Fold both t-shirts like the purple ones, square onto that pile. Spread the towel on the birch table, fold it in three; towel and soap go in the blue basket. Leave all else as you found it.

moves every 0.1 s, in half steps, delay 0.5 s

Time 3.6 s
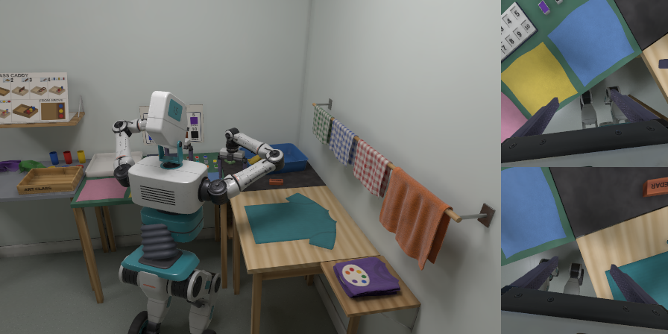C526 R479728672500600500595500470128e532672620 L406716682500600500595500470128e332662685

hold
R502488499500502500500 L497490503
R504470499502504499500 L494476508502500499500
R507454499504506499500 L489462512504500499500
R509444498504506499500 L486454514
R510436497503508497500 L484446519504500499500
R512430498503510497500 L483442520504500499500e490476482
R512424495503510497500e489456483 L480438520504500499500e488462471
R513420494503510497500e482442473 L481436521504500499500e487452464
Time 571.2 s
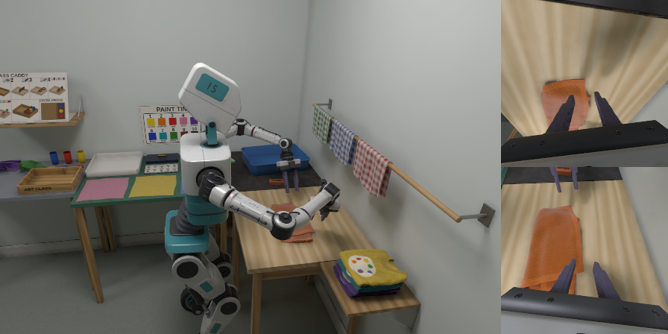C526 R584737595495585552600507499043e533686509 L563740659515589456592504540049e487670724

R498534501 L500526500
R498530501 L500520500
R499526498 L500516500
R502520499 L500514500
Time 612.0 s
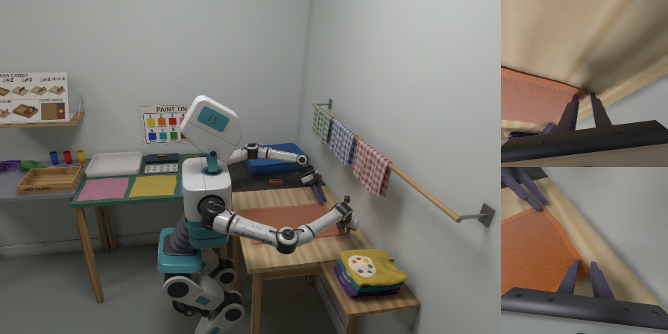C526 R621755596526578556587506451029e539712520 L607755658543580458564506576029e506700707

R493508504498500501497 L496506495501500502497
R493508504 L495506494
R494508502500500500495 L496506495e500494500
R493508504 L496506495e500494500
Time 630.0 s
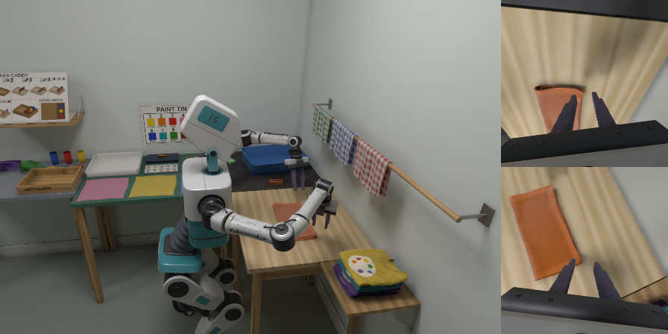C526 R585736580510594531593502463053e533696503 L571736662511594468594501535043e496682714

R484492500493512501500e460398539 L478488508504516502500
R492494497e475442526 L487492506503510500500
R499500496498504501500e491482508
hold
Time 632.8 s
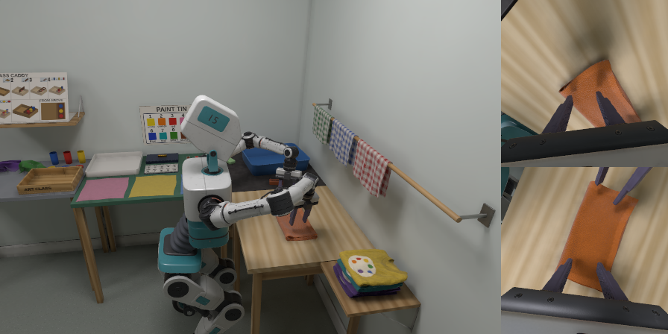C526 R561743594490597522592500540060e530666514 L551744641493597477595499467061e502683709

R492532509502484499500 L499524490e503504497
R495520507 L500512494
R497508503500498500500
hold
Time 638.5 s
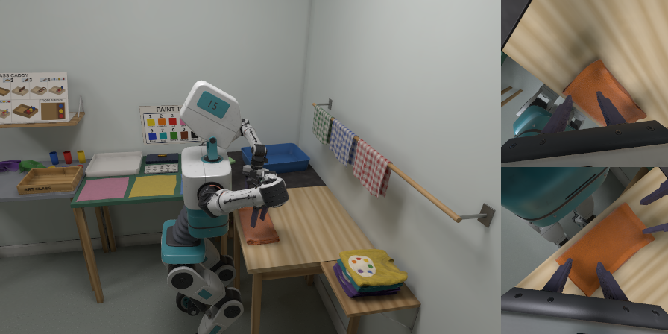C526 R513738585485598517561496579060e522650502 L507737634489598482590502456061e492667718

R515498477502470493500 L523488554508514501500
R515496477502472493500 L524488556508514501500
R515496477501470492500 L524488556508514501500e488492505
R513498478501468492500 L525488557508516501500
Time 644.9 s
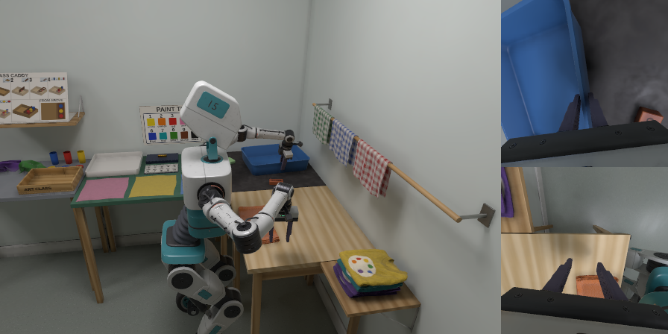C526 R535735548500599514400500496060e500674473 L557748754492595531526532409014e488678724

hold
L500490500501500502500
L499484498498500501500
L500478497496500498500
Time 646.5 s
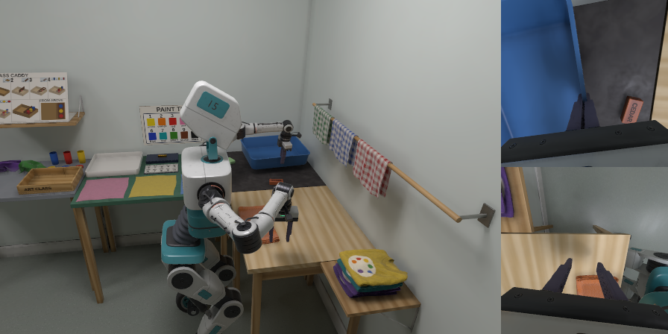C526 R535735548500599514400500496060e500674473 L556737751495598517527518405003e486675725

hold
hold
L490496495503502500500
L481496487503504500500
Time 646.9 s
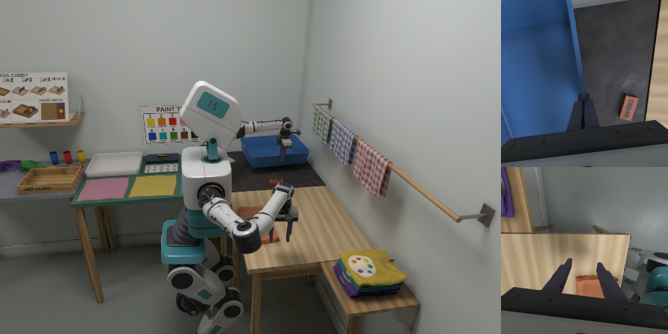C526 R535735548500599514400500496060e500674473 L555734751496599514527515405003e485674725

L474496485503504500500
L473496481501504502500
L472498479503504503500
L471498478503506503500
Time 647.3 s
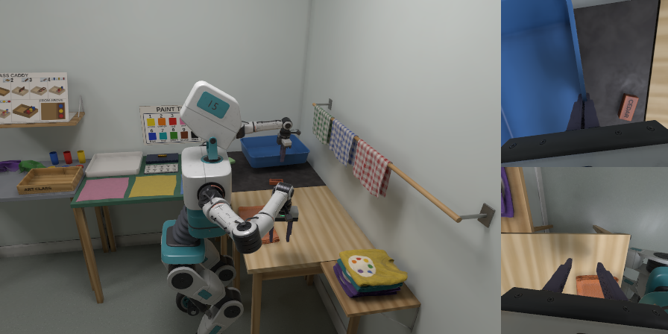C526 R535735548500599514400500496060e500674473 L555734751496599514527515405003e485674725

L471496478501506502500e466496513
L471496475501506502500e468496512
L471498472501506502500e469500510
L472498474501506502500e471502509
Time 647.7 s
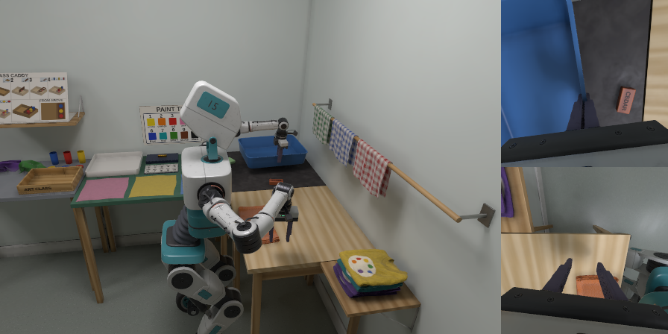C526 R535735548500599514400500496060e500674473 L550734747497599514524515404003e478674729

L473496471501508502500
L474496470503508503500
L476496468503506503500
L477498467501506502500
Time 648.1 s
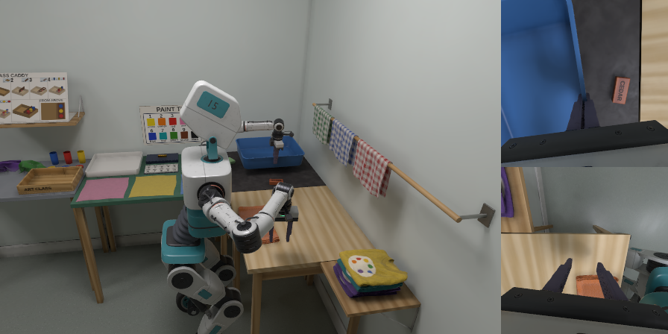C526 R535735548500599514400500496060e500673473 L543734742498599514519515403003e471674732

L480498464503510500500
L483496465503514500500
L485496460501516502500
L485498458501516502500
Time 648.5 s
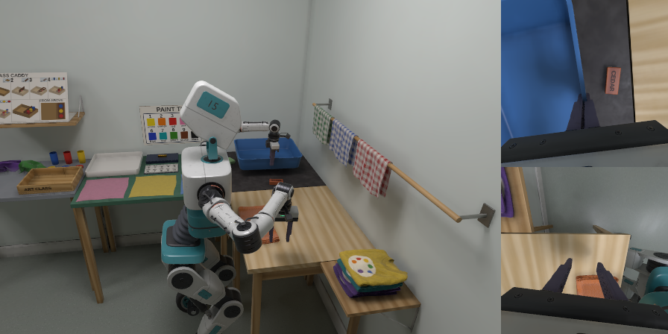C526 R535735548500599514400500496060e500673473 L537734735498599514514514402003e465675734

L484500456503516500500
L484498453503518500500
L487498451501518502500
L490498448501518502500
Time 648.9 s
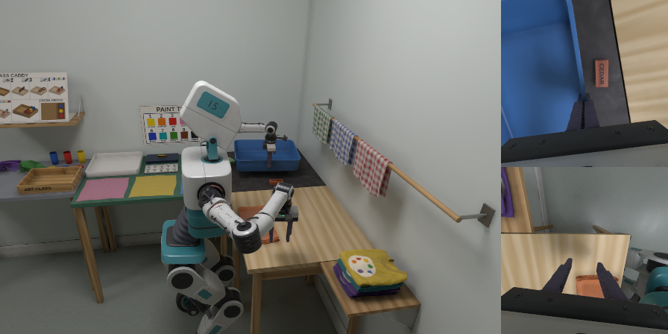C526 R535735548500599514400500496060e500673473 L533734727499599514506514401003e461676735

L490498445503518500500e504488499
L490496445503520500500
L493496446501520502500
R500500500 L496498446501518502500
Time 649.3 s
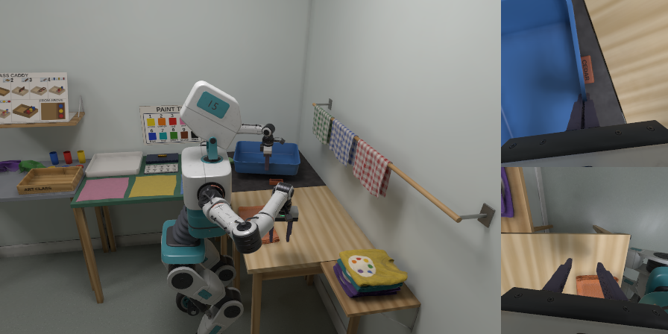C526 R535735548500599514400500496060e500673473 L529734717501599514492514401003e459676736

L499498446503518500500
L499498446502520499500
L503498448502520499500
L507498449503520500500
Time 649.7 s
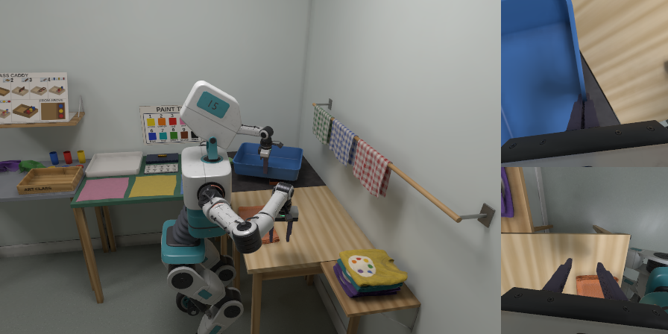C526 R535735548500599514400500496060e500673473 L527734705503599513478514403003e461675735

L510498450503520500500
L511498451502520499500
L509498453502518496500e528488487
L509498453503518497500e530484485
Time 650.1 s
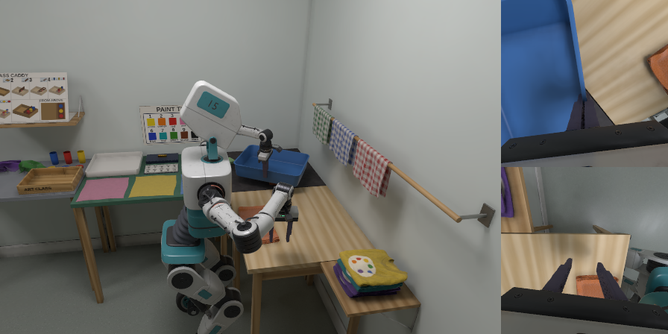C526 R535735548500599514400500496060e500673473 L527734693504599512464513408003e466673734

L511498454502520499500e533490483
L511500454503520500500e533488483
L511500454502518499500
L511500454503518497500
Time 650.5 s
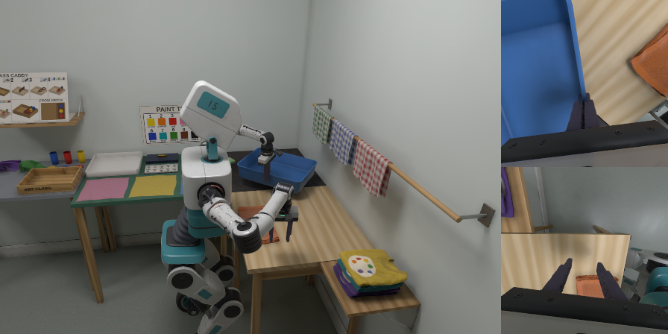C526 R535735548500599514400500496060e500673473 L529734682505599511450512414003e474672730

L512500456503520497500
L512500456502520499500
L512500456502518499500
L511502454502518499500
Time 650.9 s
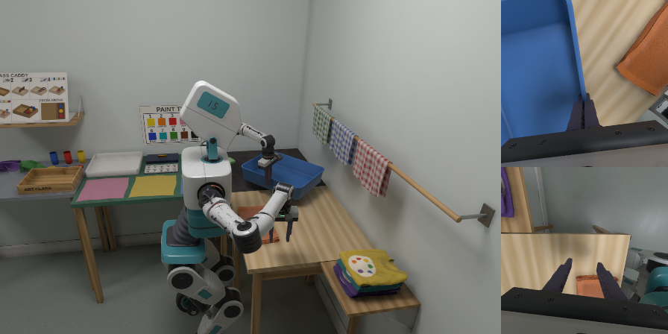C526 R535735548500599514400500496060e500673473 L531734671507599510437512423003e481669726

L512502456502518496500
L511502457502518496500e524494479
L511500457500518497500e525494476
L512500456500516497500e526494472
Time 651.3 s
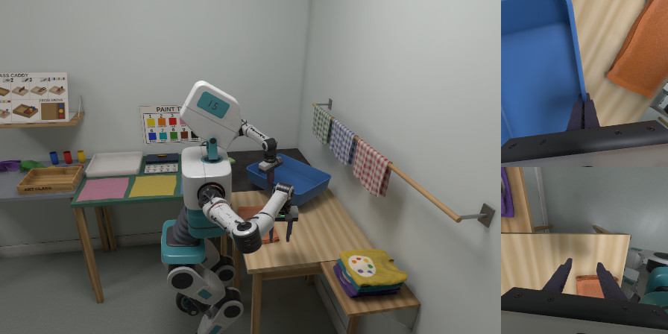C526 R535735548500599514400500496060e500673473 L533735661508599509426511433003e489668721

L512502456502516496500e527492470
L513502457502516496500
L515502456502514499500
L519502455502514499500
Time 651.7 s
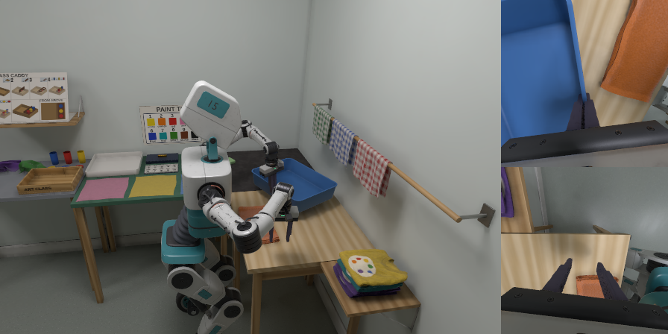C526 R535735548500599514400500496060e500673473 L535736651509599507418512444003e496668715

L522502455502514496500
L523502456502512496500
L525504458500512497500
L526506460500512497500
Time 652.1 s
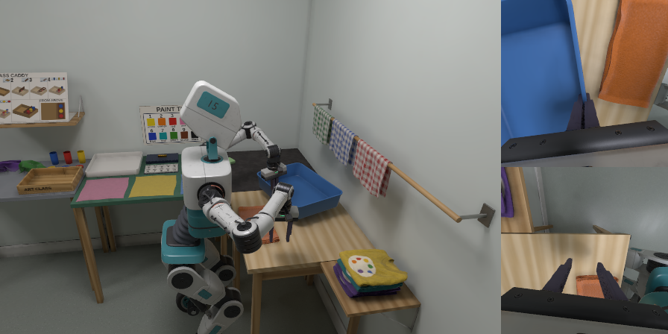C526 R535735548500599514400500496060e500673473 L538736641510599506411511455003e502667708

L524506461499512496500
L523506465499510496500e514500473
L521506469500510497500e512500474
L518506472503510497500e512502474
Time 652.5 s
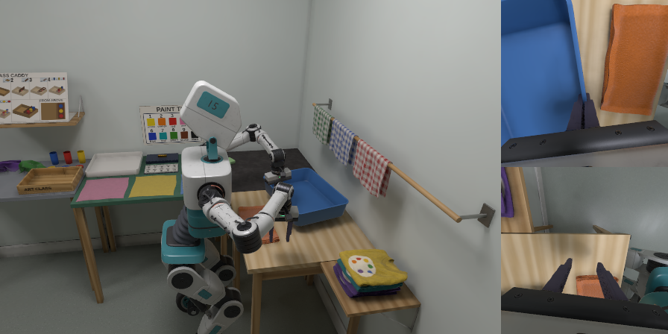C526 R535735548500599514400500496060e500673473 L542738631509599505407511464003e509668699

L515508474502510496500e510504478
L513508478500508497500e507504484
L511512482500506497500e505506488
L508516485500504497500e505506488
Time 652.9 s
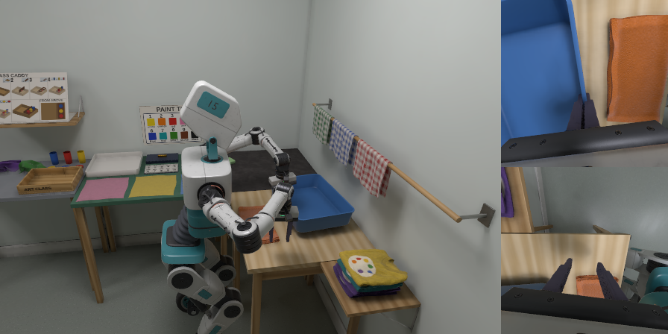C526 R535735548500599514400500496060e500673473 L548740623509600503404510473003e513669692

L507520486500504497500e505508490
L505520490e505510490
L503514495e502508499
L502508499e500502500
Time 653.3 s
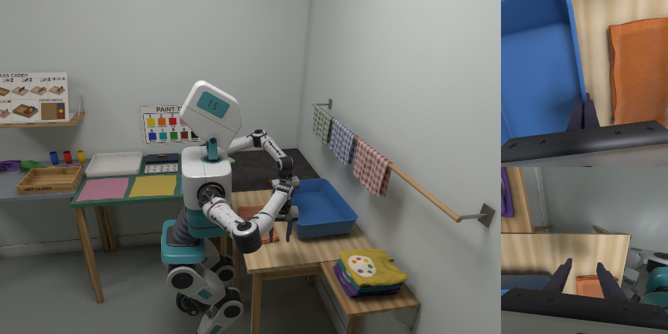C526 R535735548500599514400500496060e500673473 L551742618509600503402509480003e516671686

L502504499e500500500
L500502500500500497500e498498504
Le500500500
L501498502
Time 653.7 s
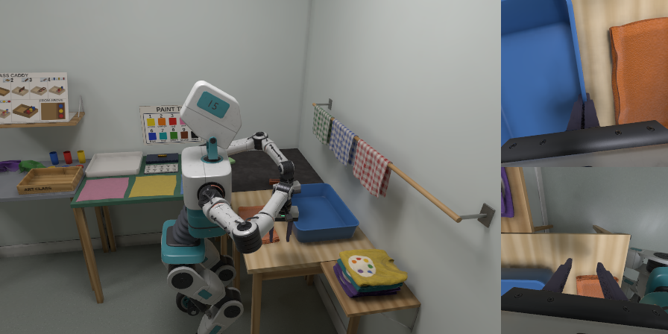C526 R535735548500599514400500496060e500673473 L552747615509600502402509482003e517673683

L501498502502500499500
hold
L500500500500500503529
hold
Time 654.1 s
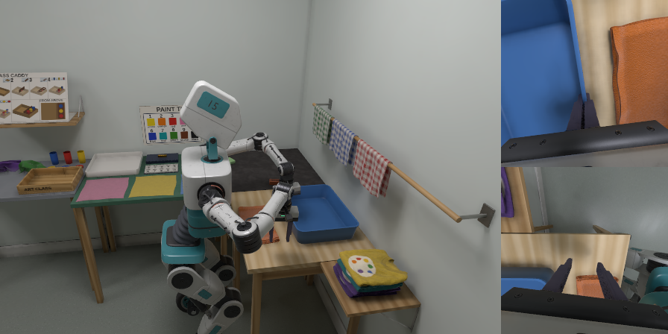C526 R535735548500599514400500496060e500673473 L552748615509600501402509482003e517674683

hold
hold
hold
hold
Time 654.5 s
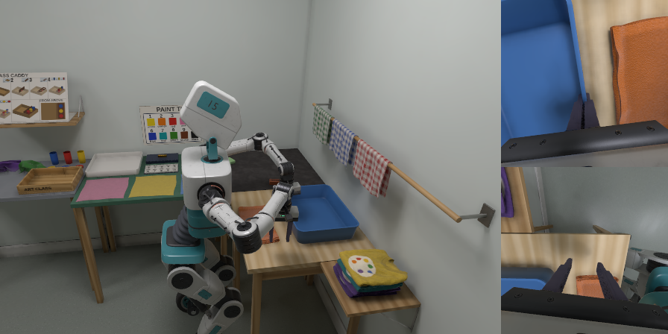C526 R535735548500599514400500496060e500673473 L552748615509600501402509482003e517674683

L500498500500500500500
L500486500
L498474501
L497466503
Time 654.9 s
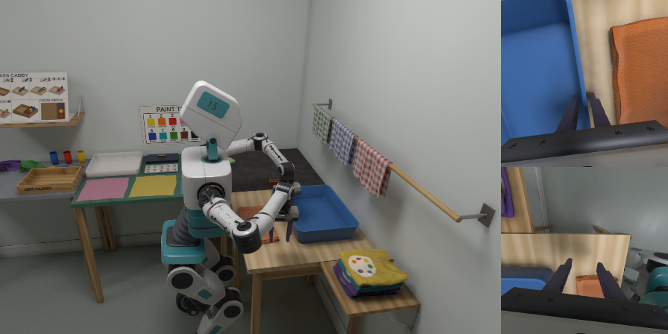C526 R535735548500599514400500496060e500673473 L552748615508600501402509482032e517675683

L497466503500500500503
L497464505e494474502
L495464507500500500505
R499500508498498501500 L489462512500500503500
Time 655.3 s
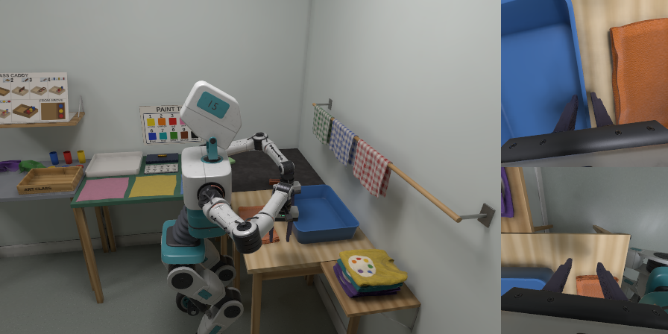C526 R535735548500599514400500496060e500673473 L552746615509600501402509482032e517674683

R498500520 L483462517497500505500
R499502527498496504500 L477466525497500505500
R498504528498496504497e528478521 L471472530498500507505
R499504533498496504500e532472528 L468484530498500507500
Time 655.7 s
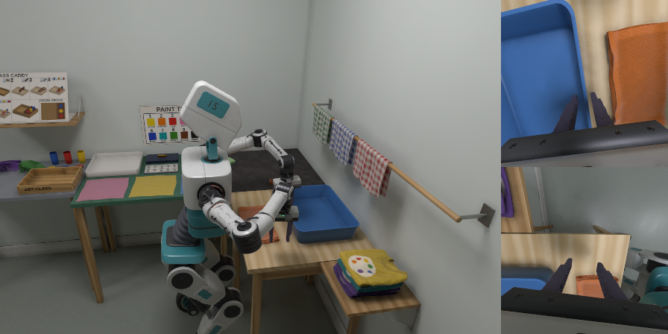C526 R535735548500599514400500496060e500673473 L551738616509600501402509482036e516670684

R497506537497494503500 L465498530498500507503
R498508538497494503500 L459506532497500508500
R498510538498494504500 L456508535497500508503
R498512541498494504500 L453510535495500507500
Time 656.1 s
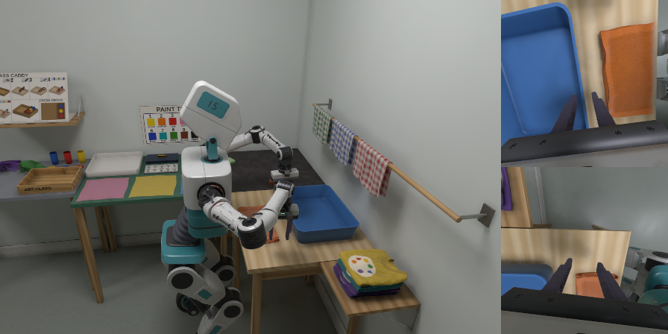C526 R535735553497599513400498494060e504671476 L547730620506600499402505482042e513666689

R498512541498494504500 L455512530495500507500
R500514540498494504500 L462516527497500508500
R500516537498494504500 L471518522497502508504
R500518534498496504500 L479522518498502507500
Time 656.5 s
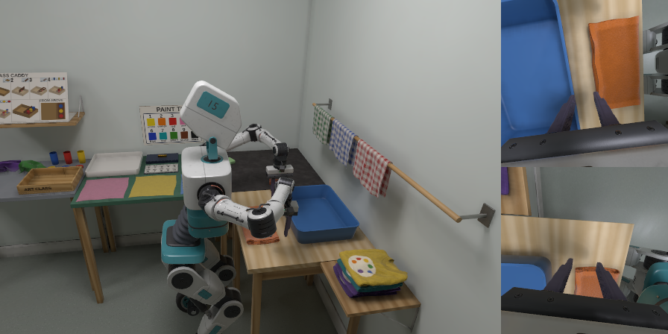C526 R535736561494599510401495490057e512666482 L539730627500600497402500482048e509667697

R500520534498496504497 L483526514500500506500e490508513
R502522533 L486532512500500506500
R502524530498498501500 L489536512497500505500
R501522526498498501500 L492540509
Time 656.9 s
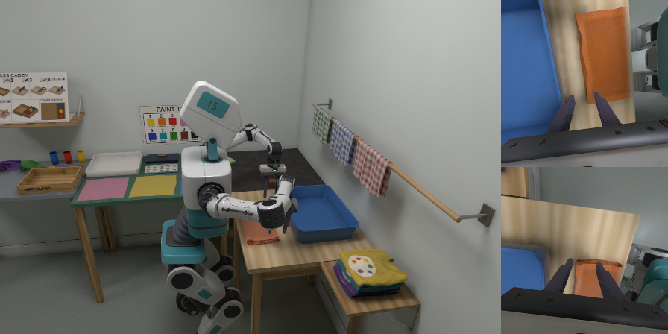C526 R534740570490599508401491485057e520663491 L530733634495600494402494482052e504670707

R501520523500498503500e516500528 L495540507498500504503
R501518517500498503500 L495538504
R500516513 L497534503500500503500
R501510507 L498520501498500501500
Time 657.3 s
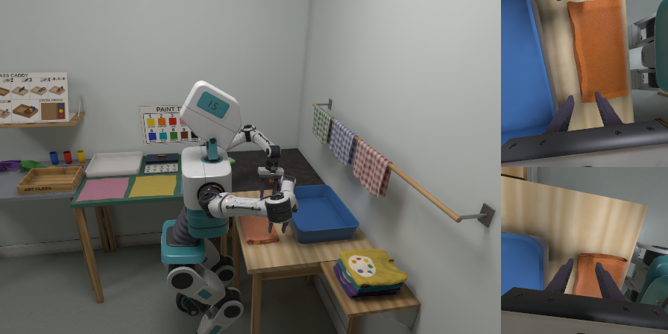C526 R535744577487599506402489483054e527663500 L526739637491599492402490483052e502673711

hold
hold
hold
hold
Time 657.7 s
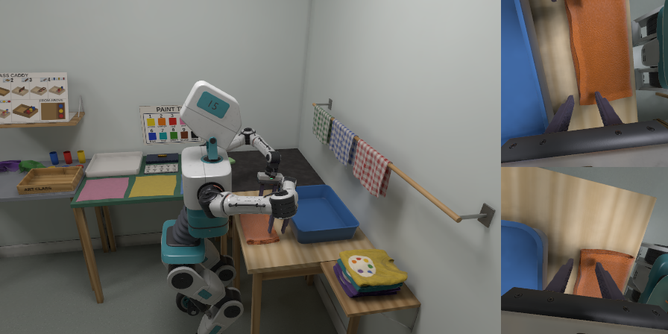C526 R535749581485599504403486482054e531664506 L525748638488599491402487483052e501678713

hold
R500510500 L500512500
R500522500 L500522500
R500526500 L500526500
R500524500 L500526500
R500520500 L500520500
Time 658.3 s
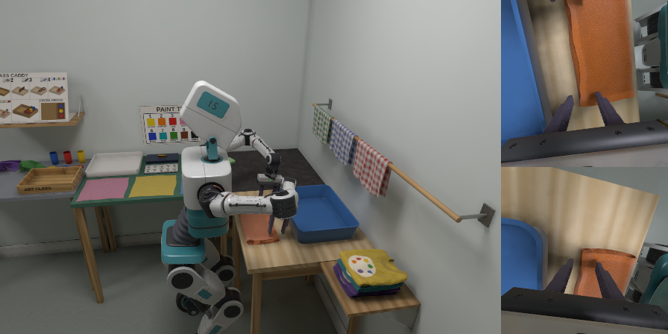C526 R535749582486599505403487482054e532664507 L525749639488599490402486483055e500680713

R500514500 L500512500
L500508500
R500506500
L500504500
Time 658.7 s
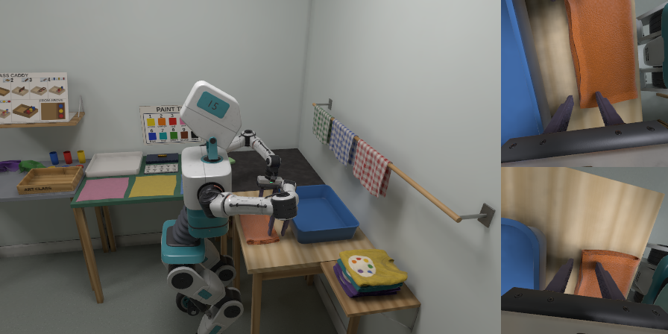C526 R535753582486599505403487481054e533666508 L525753639488599490402486483055e501682713

hold
R500506500500500500495 L500504500500500500494
hold
hold
